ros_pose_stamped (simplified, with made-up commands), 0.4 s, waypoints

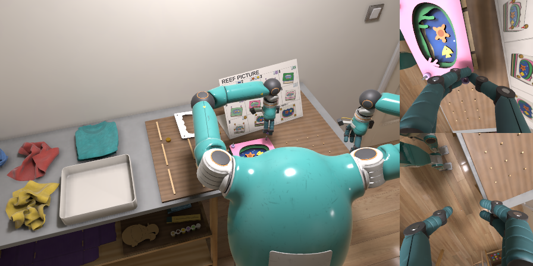R 295 -316 187, -1 1 -100, 99 -13 -1, 49, tips 0 -34 145, 12 32 146, -12 32 146. L 451 -6 126, -5 -1 -100, 100 -1 -5, 2, tips 0 12 144, 12 1 144, -12 -15 146. Base. Camera -611 252 1174, 71 3 -71, 1 -100 -4
right_pose: {position: {x: 0.2947, y: -0.3163, z: 0.1868}, orientation: {x: -0.752, y: -0.659, z: 0.002, w: 0.007}}
right_gripper: {position: 0.0486}
right_thumb: {thumb_x: 0.0000, thumb_y: -0.0337, thumb_z: 0.1454}
right_index: {index_x: 0.0115, index_y: 0.0320, index_z: 0.1465}
right_middle: {middle_x: -0.0115, middle_y: 0.0321, middle_z: 0.1464}
left_pose: {position: {x: 0.4510, y: -0.0059, z: 0.1263}, orientation: {x: -0.711, y: -0.702, z: 0.023, w: 0.016}}
left_gripper: {position: 0.0025}
left_thumb: {thumb_x: 0.0000, thumb_y: 0.0125, thumb_z: 0.1443}
left_index: {index_x: 0.0115, index_y: 0.0006, index_z: 0.1436}
left_middle: {middle_x: -0.0115, middle_y: -0.0148, middle_z: 0.1460}
base: {forward: 0.0000, left: 0.0000, turn_left: 0.000}

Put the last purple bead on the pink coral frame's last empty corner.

right_pose: {position: {x: 0.2948, y: -0.3163, z: 0.1870}, orientation: {x: -0.752, y: -0.659, z: 0.002, w: 0.007}}
right_gripper: {position: 0.0488}
right_thumb: {thumb_x: 0.0000, thumb_y: -0.0336, thumb_z: 0.1454}
right_index: {index_x: 0.0115, index_y: 0.0314, index_z: 0.1465}
right_middle: {middle_x: -0.0115, middle_y: 0.0319, middle_z: 0.1465}
left_pose: {position: {x: 0.4530, y: -0.0038, z: 0.1076}, orientation: {x: -0.711, y: -0.702, z: 0.044, w: 0.023}}
left_gripper: {position: 0.0000}
left_thumb: {thumb_x: 0.0000, thumb_y: 0.0055, thumb_z: 0.1413}
left_index: {index_x: 0.0115, index_y: 0.0026, index_z: 0.1426}
left_middle: {middle_x: -0.0115, middle_y: -0.0054, middle_z: 0.1429}
base: {forward: 0.0000, left: -0.0001, turn_left: 0.000}
